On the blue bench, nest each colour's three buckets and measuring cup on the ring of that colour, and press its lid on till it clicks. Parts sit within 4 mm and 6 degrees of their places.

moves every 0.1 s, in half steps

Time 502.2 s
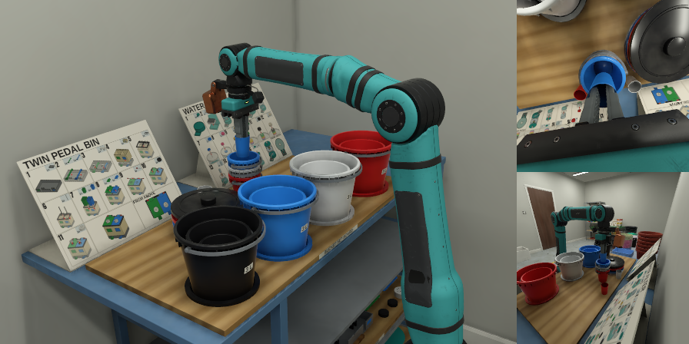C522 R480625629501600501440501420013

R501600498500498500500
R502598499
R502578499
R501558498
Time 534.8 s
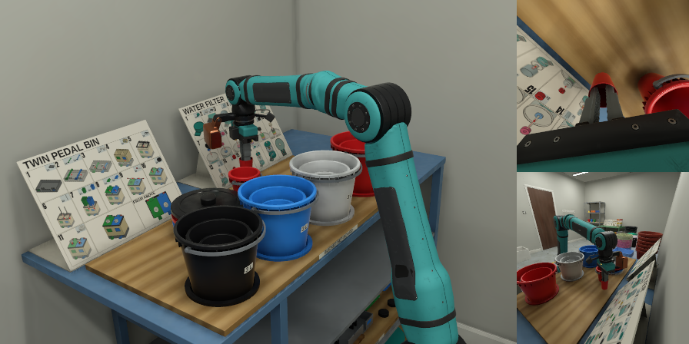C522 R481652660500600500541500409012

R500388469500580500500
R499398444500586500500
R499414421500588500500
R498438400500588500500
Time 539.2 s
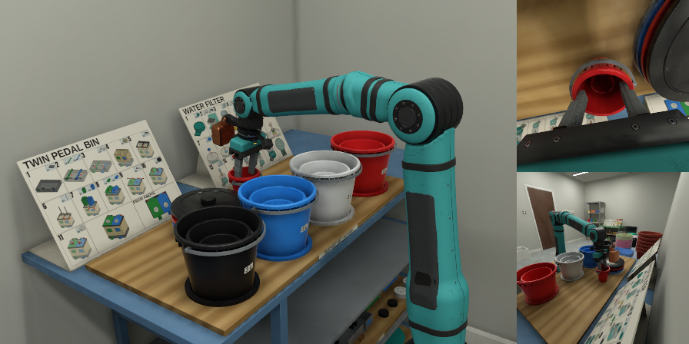C522 R481651629486598511439500421055

R501498498500498500500
hold
hold
R501490498
R502478499
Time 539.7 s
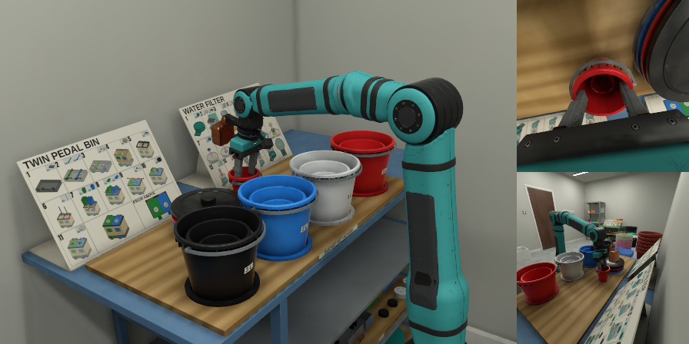C522 R481650629486598511440500420055

R504458499
R508440500
R514422502
R524408504
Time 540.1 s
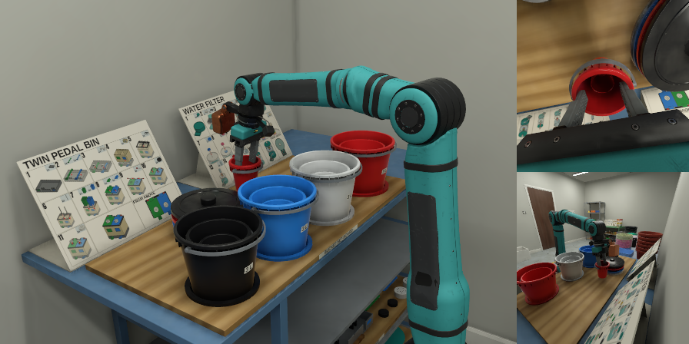C522 R482640630486598511440500420055

R537402508
R551404510500502500500
R562412515
R572422516500502500500
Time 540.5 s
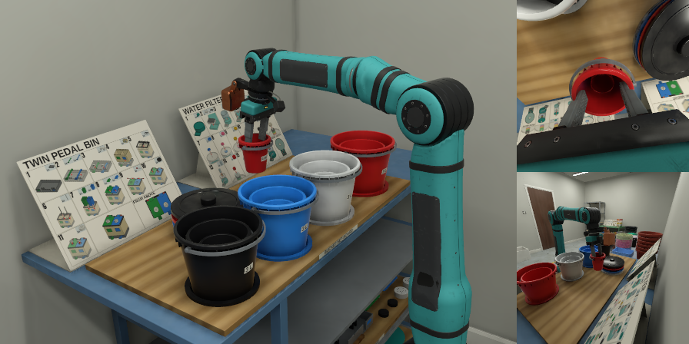C522 R491624632486598511439500421055

R582432518
R590440521500502500500
R596450522
R597460523
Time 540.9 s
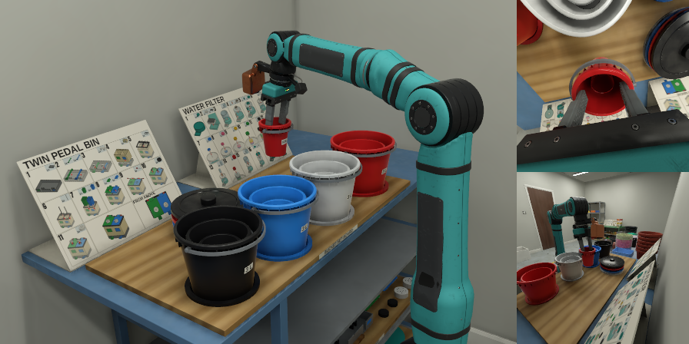C522 R507614636485598511438500421055

R601466524501502498500
R604472522
R605478525501504498500
R606482523
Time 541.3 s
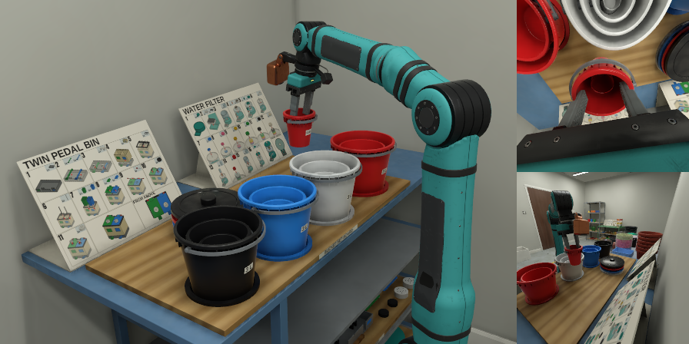C522 R525609641486598511437500422055

R605486525
R603486524
R603488524500502500500
R604488522
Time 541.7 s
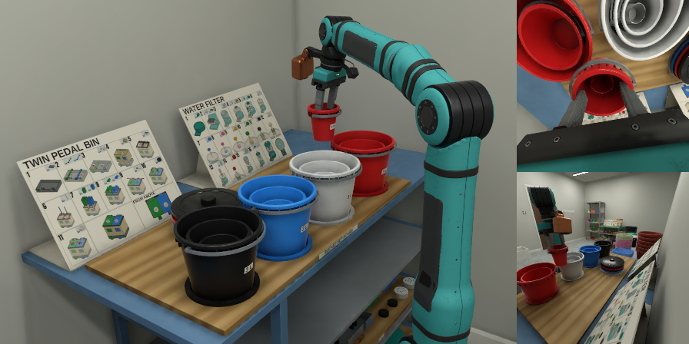C522 R543607646486598511436499423055

R606490523501504498500
R606490523
R600494521
R590498521
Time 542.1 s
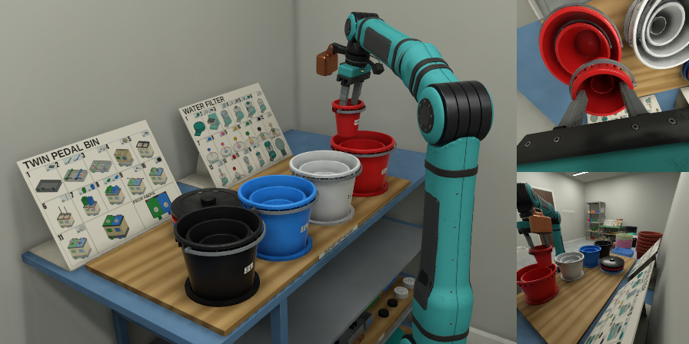C522 R562606651486598511435500424055

R572504516
R555508511
R536510506
R522510502
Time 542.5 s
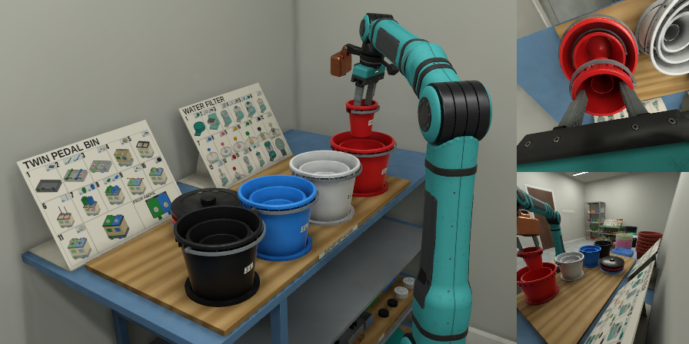C522 R570608653486598511435500424055

hold
hold
hold
hold
R501506496
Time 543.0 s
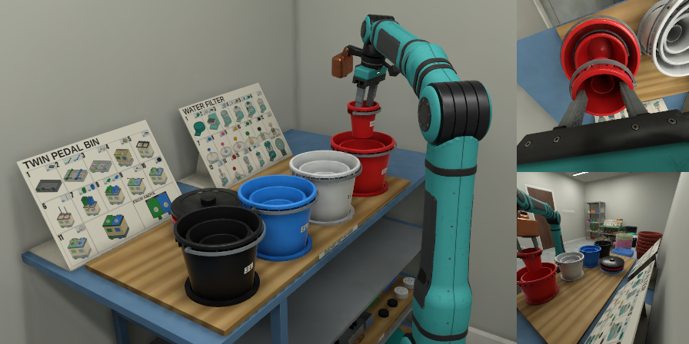C522 R572609654487598511435500424055

R501518496
R501530496
R501538496
R501540496
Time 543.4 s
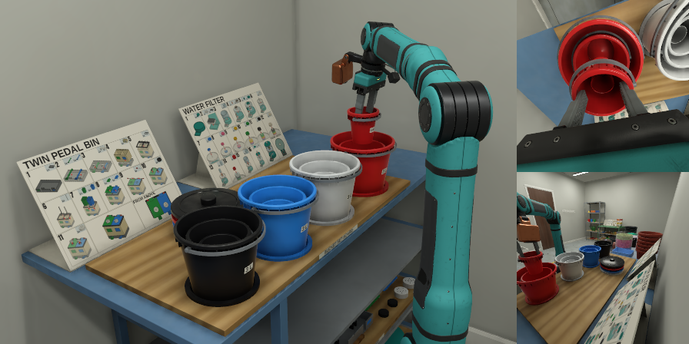C522 R572614653487598511435500424055

R501542496
R501542498
R501542498
R501542498
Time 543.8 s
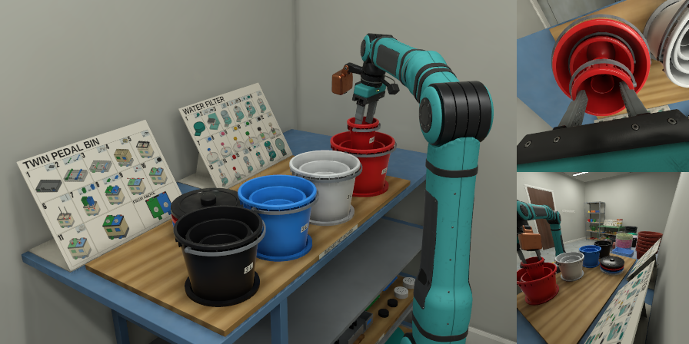C522 R572623654487599511435500424055

R501542496
R501542496
R501542496
R501542496
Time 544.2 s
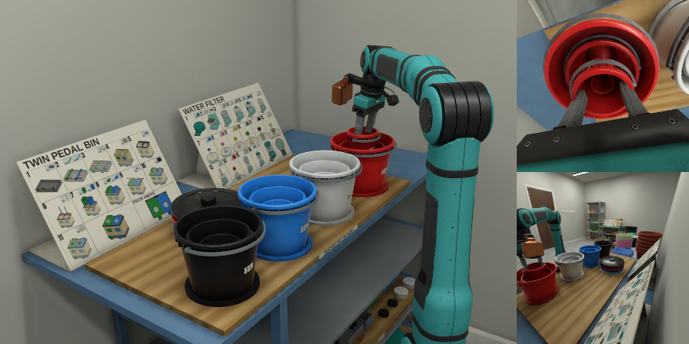C522 R572631653487599511435500424055

R501544496
R501542498
R501544498
R501542498
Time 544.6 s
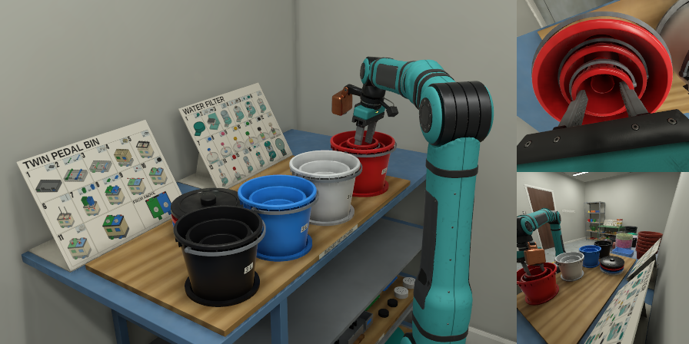C522 R572639654487598511435500424055

R499542496
R499540496
R499538496
R501530498
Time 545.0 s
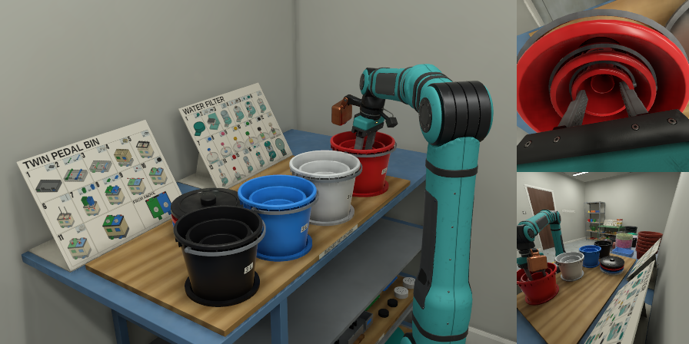C522 R572647653487598511435500424055

R501520498
R501510498
hold
hold
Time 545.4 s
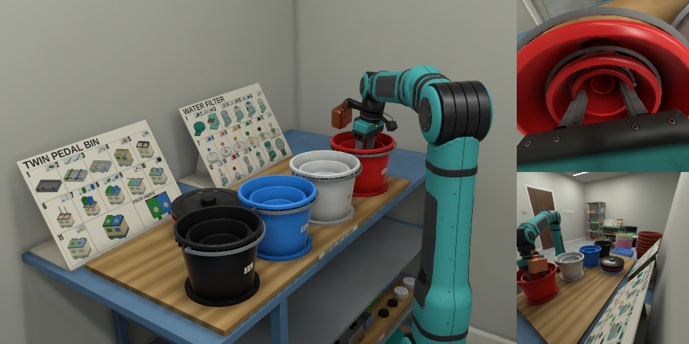C522 R572649653487598511435500424055

R501500498500500500490
R501500498500500500490
R501498498500500500493
hold
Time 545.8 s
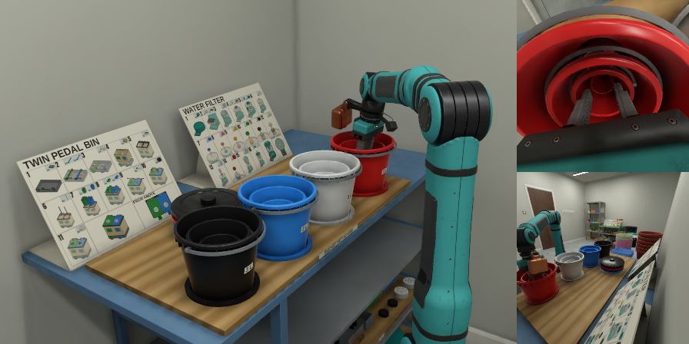C522 R572649653487599511435500424038

hold
hold
R501482496
R501462496
R501428496
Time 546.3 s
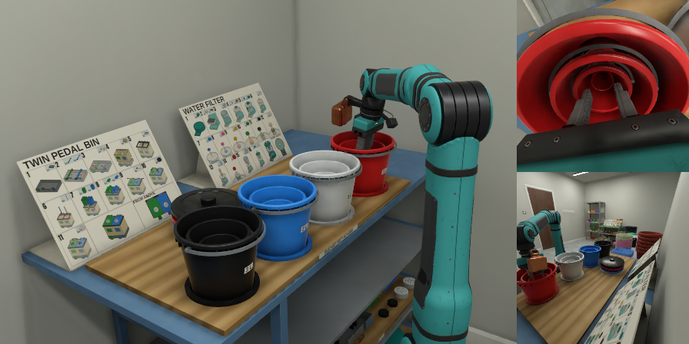C522 R572646653487599511435500424038

R499406496
R491398493
R480410488
R452432472
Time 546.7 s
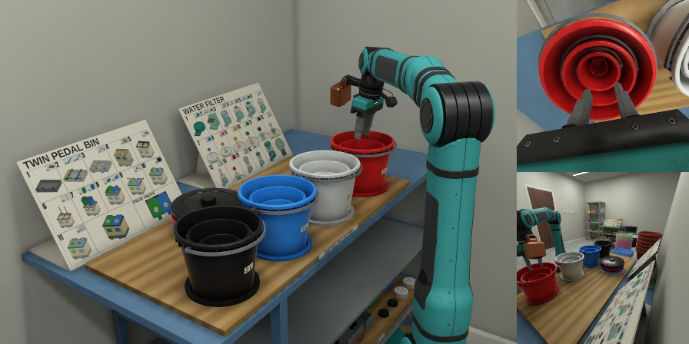C522 R570631653487599511435500424038

R421450455500502500524
R392470439499502498500
R376486431497502497500
R368498429495502496500
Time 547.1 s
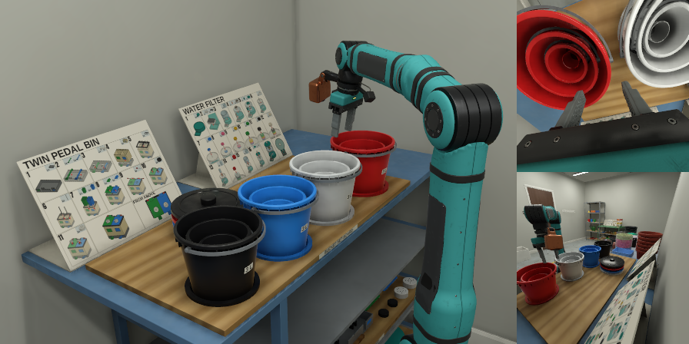C522 R551625642489599510434500425062

R367506426495502496500
R367512426495502496500
R365516426495502496500
R365518426495502496500
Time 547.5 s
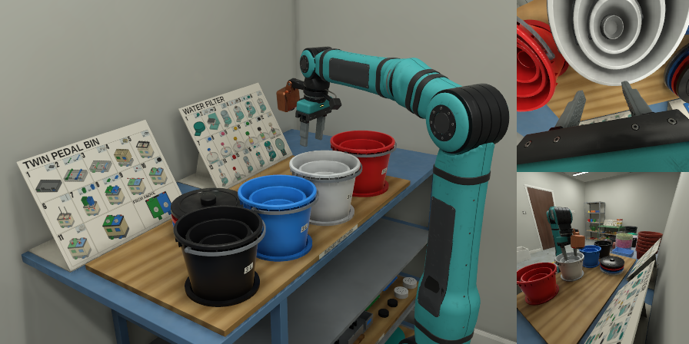C522 R530626631492599508433500425062

R367520426495502496500
R367522426495502496500
R367524426495502496500
R367526426495502496500
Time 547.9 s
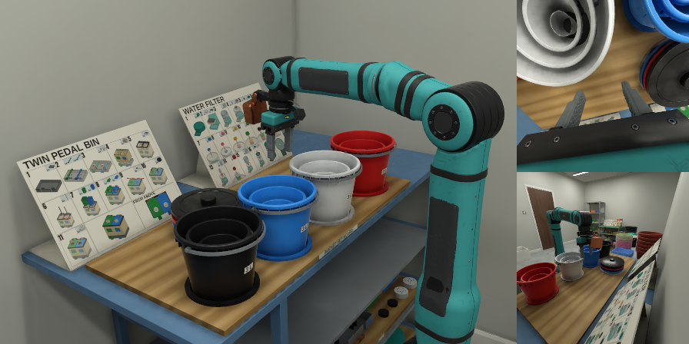C522 R504631616496600505432501426062

R367526426495502496500
R367526426495502496500
R366526428495502496500
R368526429494502498500
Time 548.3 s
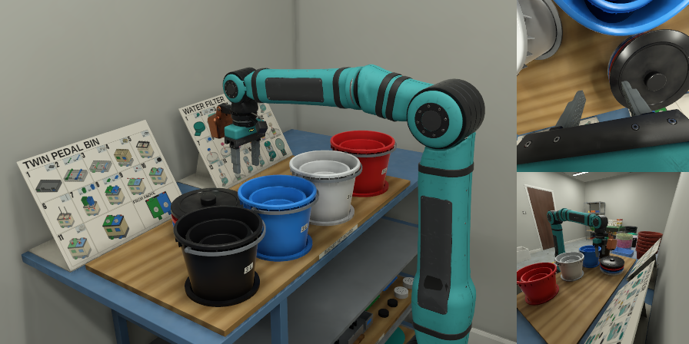C522 R480636603499600503431501427062

R372526430494502498500
R387526436
R405524447498500499500
R433518463
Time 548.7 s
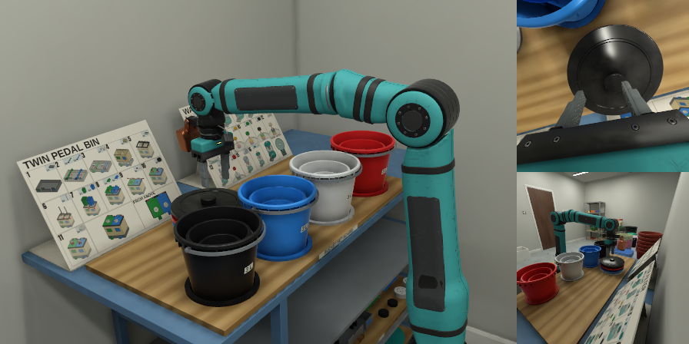C522 R463640593500600501431501428062

R459514476
R480508488
hold
hold
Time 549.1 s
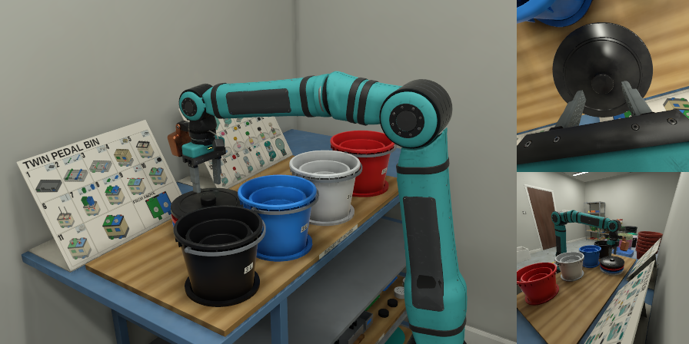C522 R457642590500600501431500428062

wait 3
R502498501
R503498503
hold
hold
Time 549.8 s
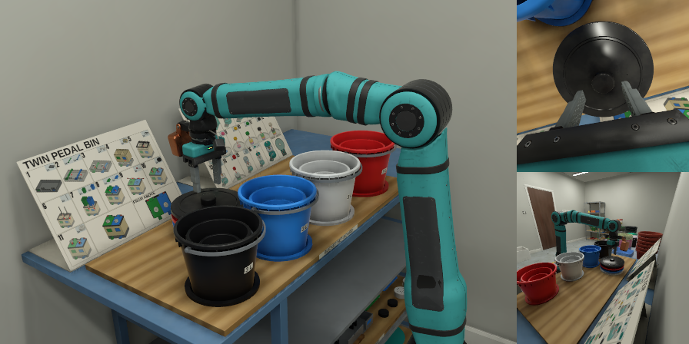C522 R457642591500600501431500428062

hold
R501510498500502500500
R501526498
R502542499
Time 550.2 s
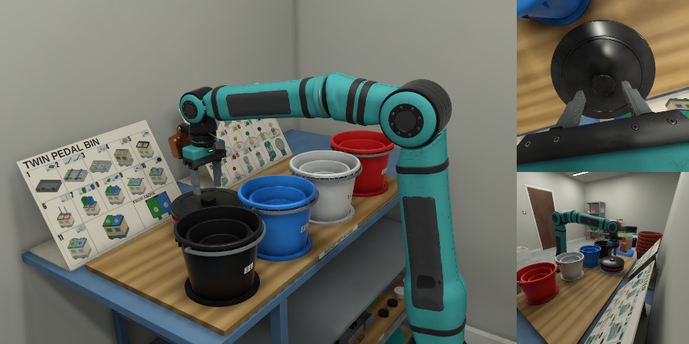C522 R457644591500600501430500428062

R502548499
R502540501
R502528499
R502514501
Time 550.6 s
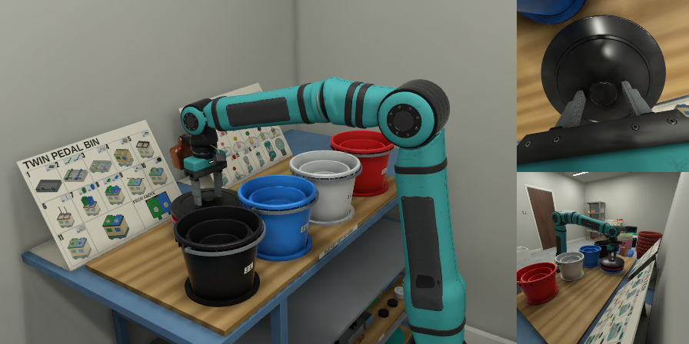C522 R457652591500600500430500428062

R502504499500500500466
hold
R501498498500498500500
hold
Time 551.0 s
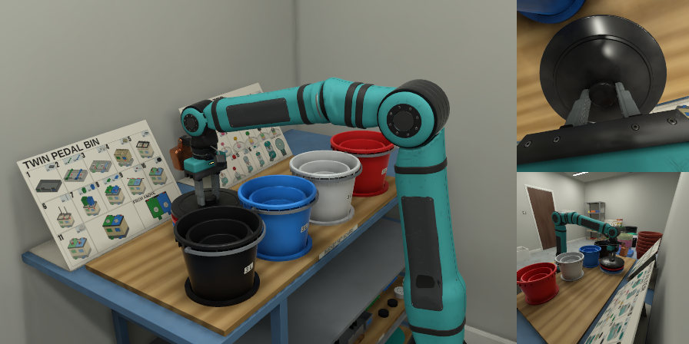C522 R457653591500600500431500428042

hold
hold
R502484499
R502464499
R502428499
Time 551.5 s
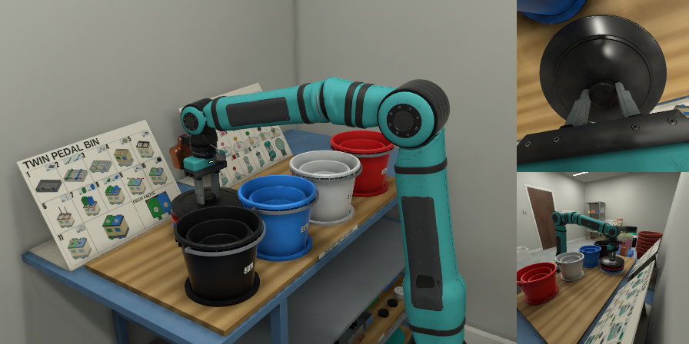C522 R457651590500600500431500428042

R501398496
R504374486
R507366473
R511378451
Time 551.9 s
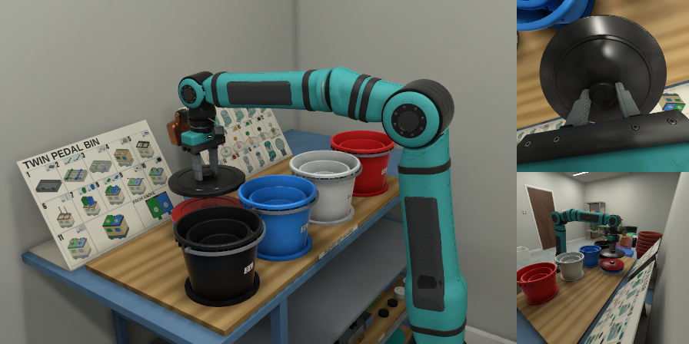C522 R458631589500600501431500428042

R513402429
R517436401498500499500
R522466382
R524494366
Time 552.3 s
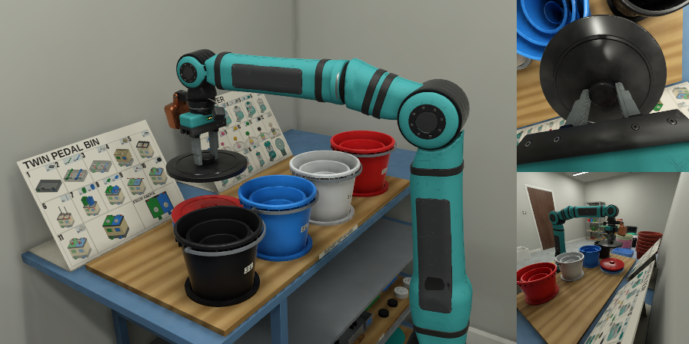C522 R460618573500600500431500428042

R527510358
R526518354
R526522354
R527524356
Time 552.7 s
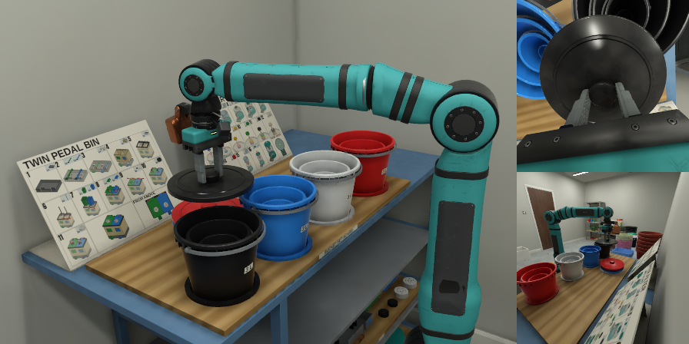C522 R465620548500600501431501428042

R527524358
R524524376
R520522398
R513518429
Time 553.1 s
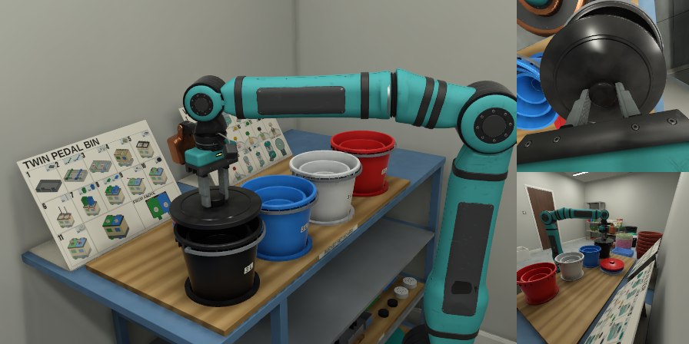C522 R469625526500600501431501428042

R510516455
R506510479
hold
hold
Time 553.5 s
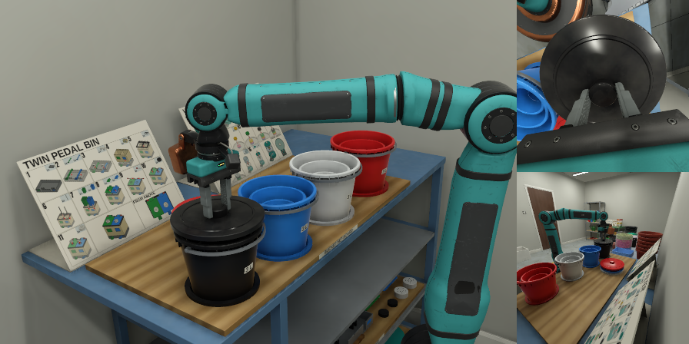C522 R470627520500600500431500428042

hold
R502508499
R502518499
R502524501
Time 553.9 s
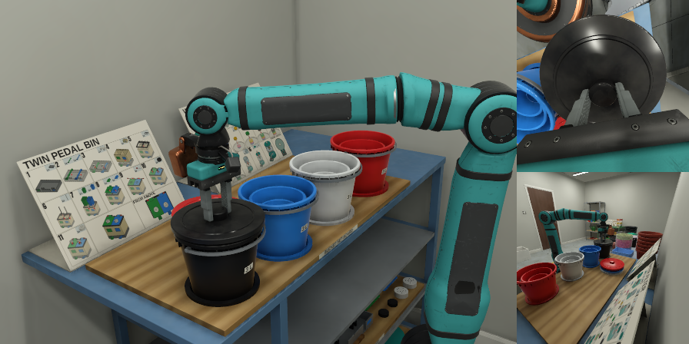C522 R470629520500600500431500428042

R500522500
R502520501
R502520499
R502522499
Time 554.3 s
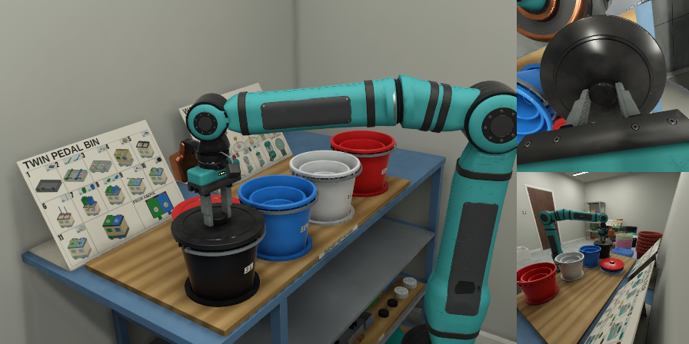C522 R470632520500600500431500428042

R502528501
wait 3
R502512499
R502500499
R502498499
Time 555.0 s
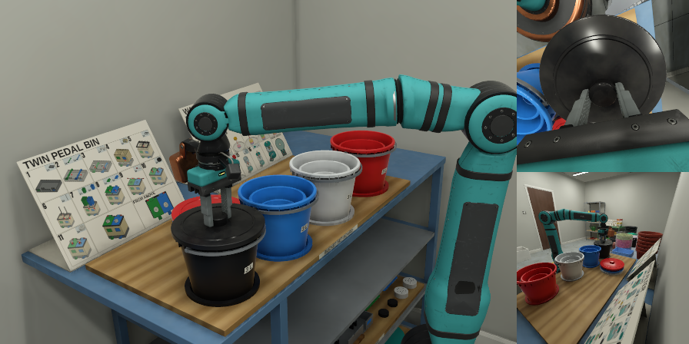C522 R470632520500600500431500428042

R502498499500500500520
hold
hold
hold
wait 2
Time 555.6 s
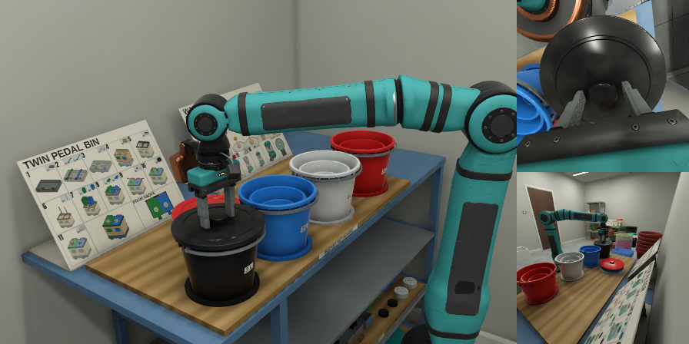C522 R470632520500600500431500428062

R502482501
R501468502
R499454510
R498452524
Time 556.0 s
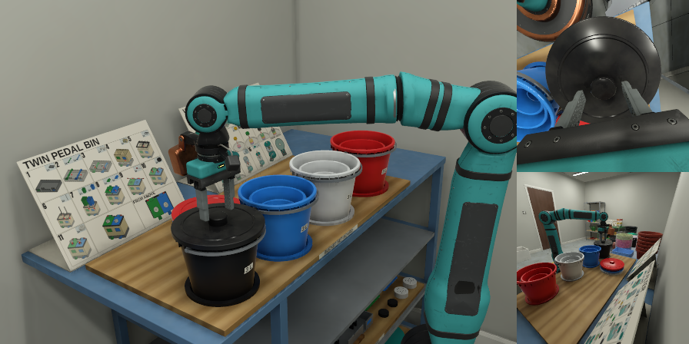C522 R470627521500600500431500428062

R493462556
R488482590
R482506617
R478524633
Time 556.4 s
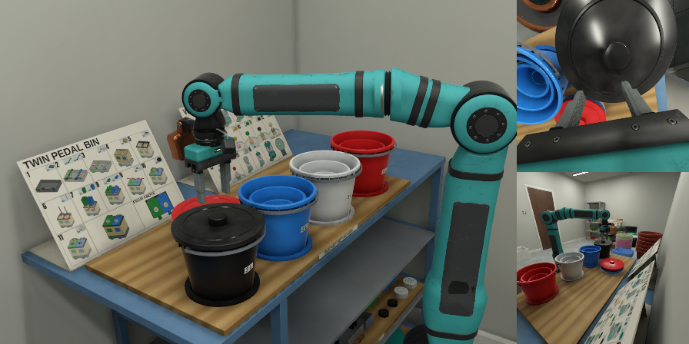C522 R468624534500600500431500428062

R478536641
R479542644
R479546644
R480550642
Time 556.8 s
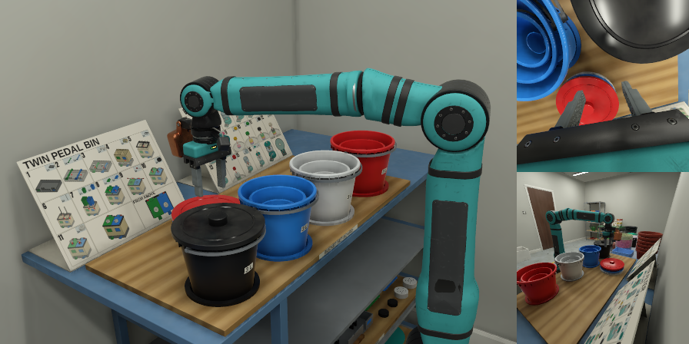C522 R462632562500600499431500428062

R478554639
R480556633
R483554616
R487550592
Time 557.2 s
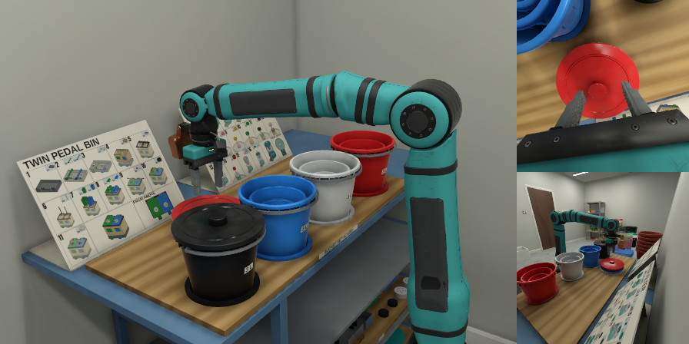C522 R459641582500600499431500428062

R492542560
R495530532
R499518512
R501506504
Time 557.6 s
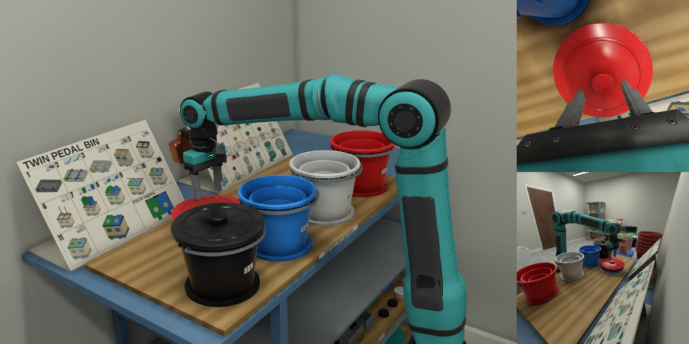C522 R457647590500600500431500428062

hold
hold
hold
R501512498
R501526498
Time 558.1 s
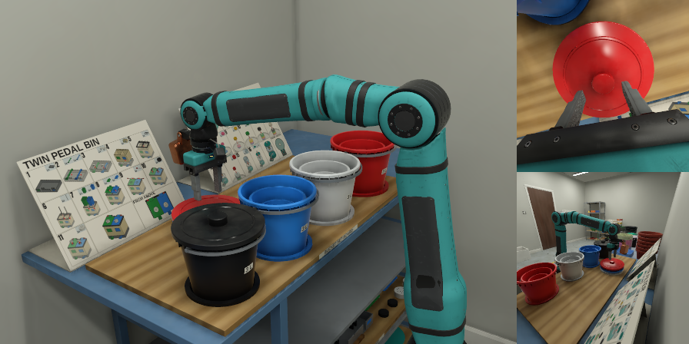C522 R457649591500600500431500428062

R500542500500502500500
R502548501
R502540501
R502528499
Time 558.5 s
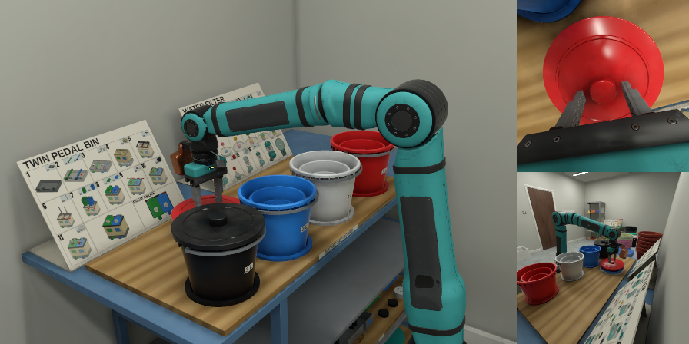C522 R457657591500600500430500428062

R502512499
R502504499500500500466
R502500499500498500500
hold
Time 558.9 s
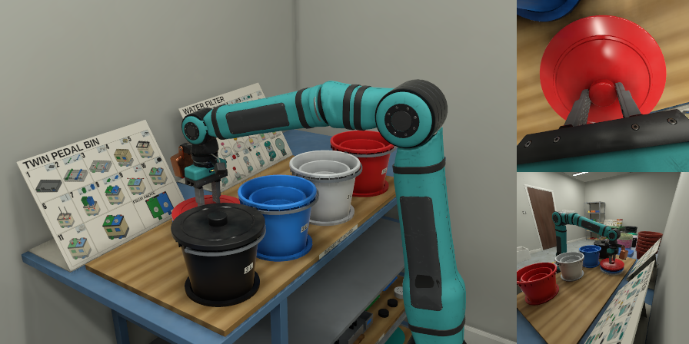C522 R457658591500600500431500428042

hold
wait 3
R501482498
R501460498
R501420498
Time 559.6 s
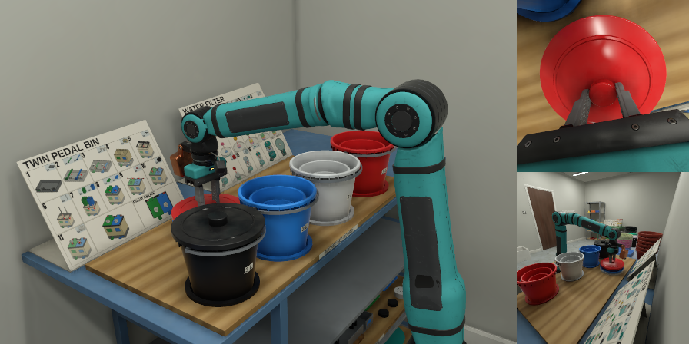C522 R457657591500600500431500428042

R502386501
R506360502
R511352505500502500500
R527370514
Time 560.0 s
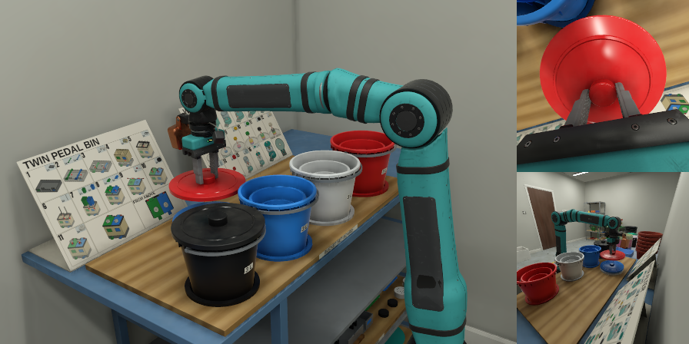C522 R458634591500600500431500428042

R547398523500504500500
R578438540
R604468553500504500500
R626490564500504500500
